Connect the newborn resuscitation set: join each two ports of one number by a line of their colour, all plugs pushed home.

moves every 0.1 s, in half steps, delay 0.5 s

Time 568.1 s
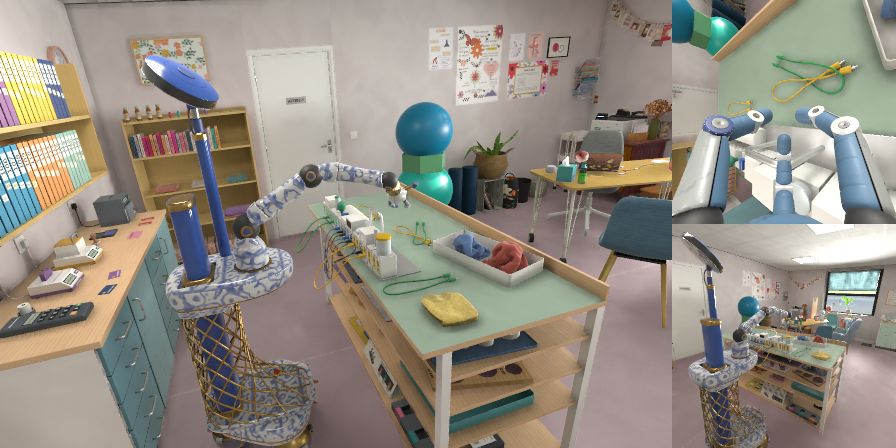C521 R566636662531563571473577443032t500476646i520512647m479512647e466583612

B541534500
B540534500
B538532500
B536530500
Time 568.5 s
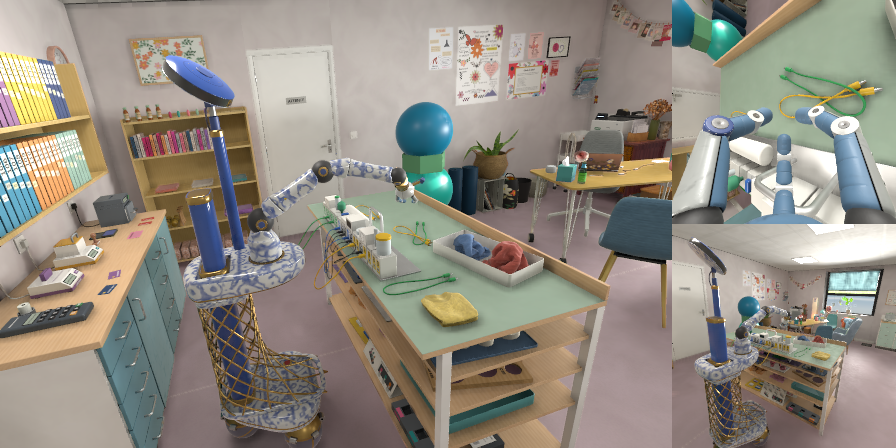C521 R577636677531563571473577443032t500476646i520512647m479512647e477583628

B533528500
B529525500
B525521500
B520517500
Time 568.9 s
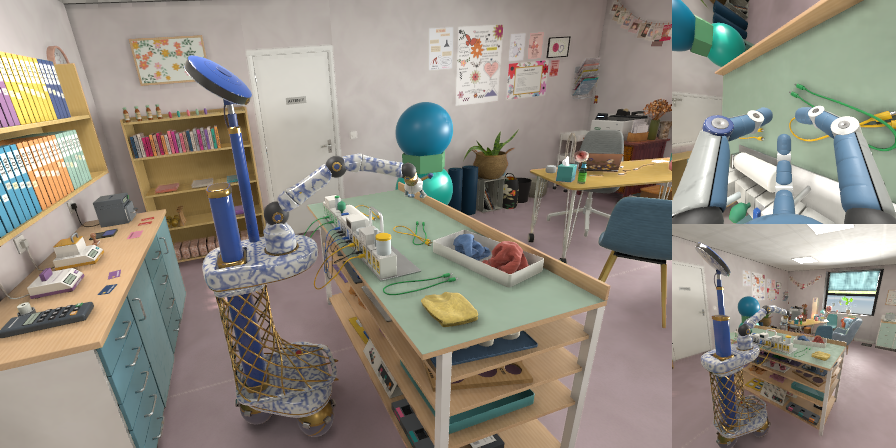C521 R592636698531563571473577443032t500476646i520512647m479512647e491583647

B515512500
B510508500
hold
hold
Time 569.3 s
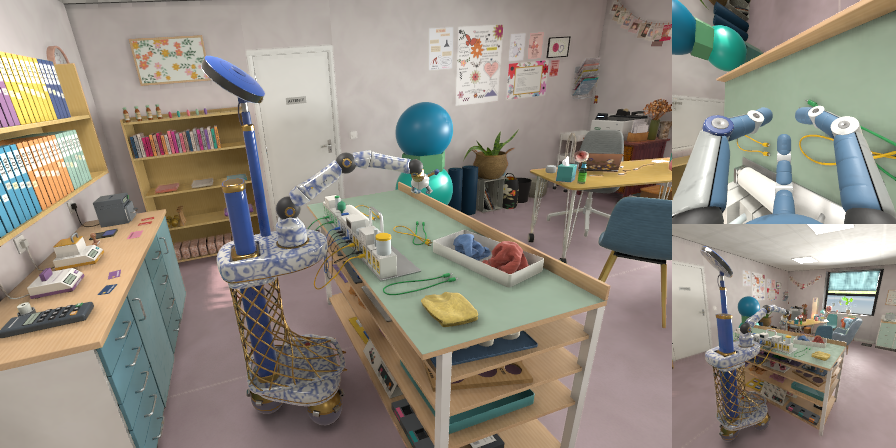C521 R603636713531563571473577443032t500476646i520512647m479512647e502583663

hold
hold
hold
hold
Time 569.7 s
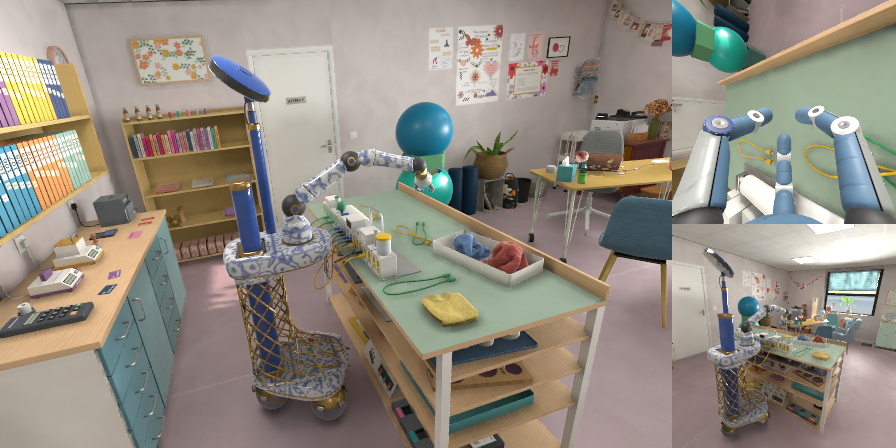C521 R607636719531563571473577443032t500476646i520512647m479512647e508583670

hold
R496524501
R494552503
R491580506500498500500
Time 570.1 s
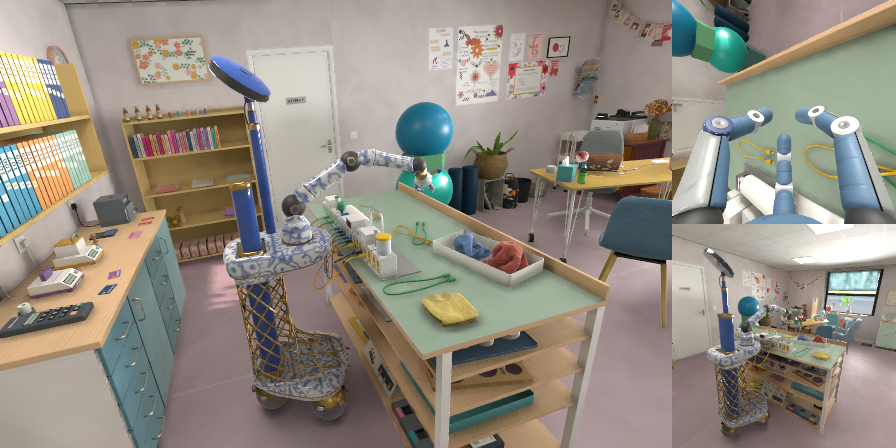C521 R607636719531563571473577443032t500476646i520512647m479512647e508583670

R489602508
R489612510500498500500
R490614512500498500500
R492610515500498500500
R497600519500498500500
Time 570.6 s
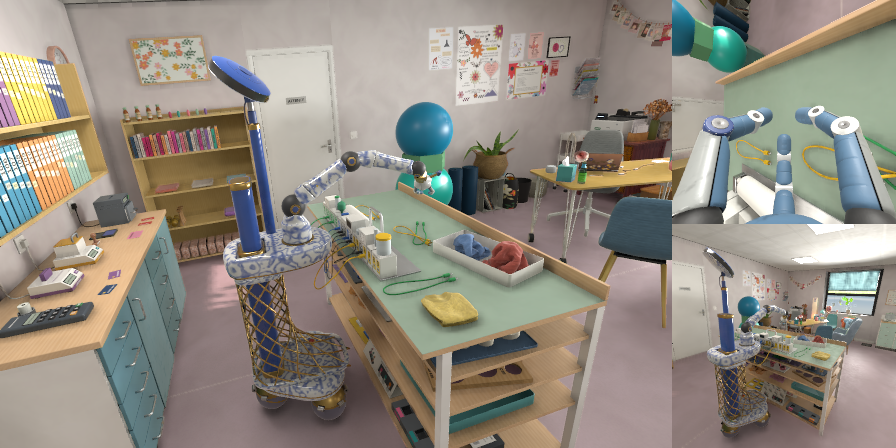C521 R607640719531563571473577443032t500476646i520512647m479512647e508583670

R499578518
R501552516498498500500
R502524510
R500506502500500500500
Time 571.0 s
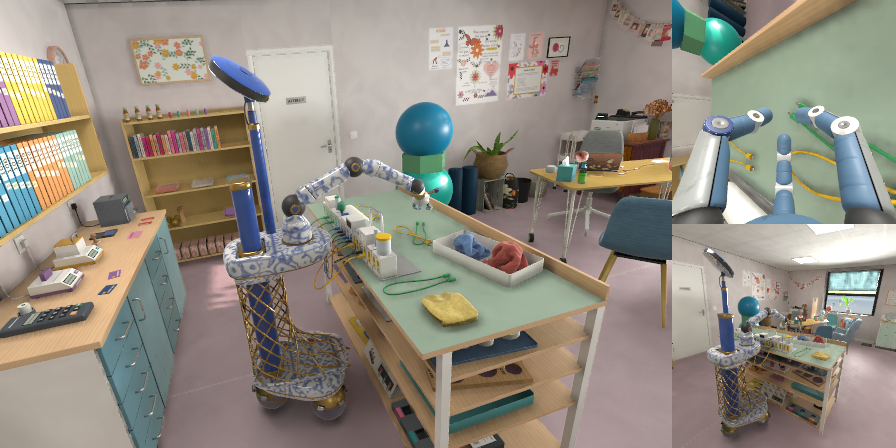C521 R604665722529563572474577443032t500476646i520512647m479512647e512591671

hold
R500498500
R503502504
R507512519
